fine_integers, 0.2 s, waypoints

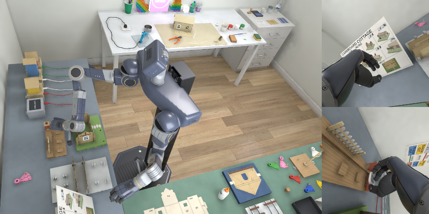R 526 -267 813, -9 -58 -81, 91 -37 16, 23, tips 15 23 124, 24 70 126, 7 52 124, -10 41 61, -21 40 55. L 380 341 931, 34 0 -94, -94 0 -34, 18, tips 15 -30 125, 23 -63 125, 6 -63 126, -9 -40 65, -22 -39 60. Base. Camera 587 752 2147, -43 -52 -74, -86 47 17
52551,-26684,81274,22075,13988,-5627,2320,1450,2268,12415,2443,6984,12581,658,5194,12433,-997,4102,6105,-2101,3962,5532,37996,34094,93071,-20315,20327,-3592,1832,1508,-3010,12456,2333,-6345,12513,611,-6339,12561,-948,-4046,6549,-2166,-3914,5963,0,0,0

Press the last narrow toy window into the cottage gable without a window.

52152,-27761,82152,22593,14552,-3950,871,1578,2840,12328,2367,6463,12482,660,5261,12451,-1013,4082,6155,-2095,3955,5571,38026,34098,93054,-20320,20330,-3585,1883,1521,-3010,12460,2371,-6343,12478,609,-6332,12564,-948,-4047,6557,-2153,-3915,5972,0,-4,2
